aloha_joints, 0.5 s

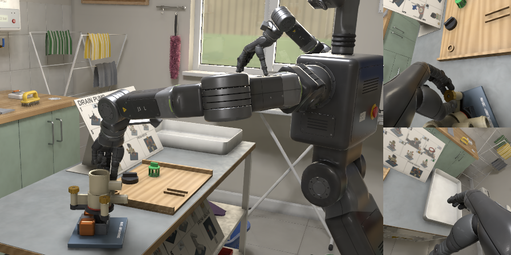R joints 97 51 -59 125 -102 106 -113, 392 -189 370, 0 0 -100, 100 0 0, 96, tips 15 -12 123, 21 106 124, 4 106 125, -13 107 122, -28 104 102. L joints 36 93 -47 93 105 -53 -43, 378 533 128, -7 19 -98, -80 58 17, 17, tips 16 -29 124, 25 -61 125, 6 -61 124, -9 -40 62, -20 -39 56. Torso joints 367. Base. Camera -451 1283 539, 59 -77 -23, -79 -61 4
[0.623, 1.626, -0.819, 1.626, 1.838, -0.933, -0.752, 0.18, 0.016, -0.029, 0.124, 0.025, -0.061, 0.125, 0.006, -0.061, 0.124, -0.009, -0.040, 0.062, -0.020, -0.039, 0.056, 1.685, 0.891, -1.026, 2.177, -1.782, 1.845, -1.976, 1.00, 0.015, -0.012, 0.123, 0.021, 0.106, 0.124, 0.004, 0.106, 0.125, -0.013, 0.107, 0.122, -0.028, 0.104, 0.102, 0.367, 0.000, 0.000, 0.000]

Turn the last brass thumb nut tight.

[0.732, 1.427, -0.744, 1.386, 1.875, -1.383, -1.267, 0.03, 0.017, -0.050, 0.117, 0.022, -0.050, 0.122, 0.006, -0.052, 0.121, -0.010, -0.041, 0.058, -0.021, -0.041, 0.052, 1.684, 0.893, -1.026, 2.177, -1.782, 1.843, -1.976, 1.00, 0.015, -0.012, 0.123, 0.021, 0.106, 0.124, 0.004, 0.106, 0.125, -0.013, 0.107, 0.122, -0.028, 0.104, 0.102, 0.368, 0.000, 0.000, 0.000]
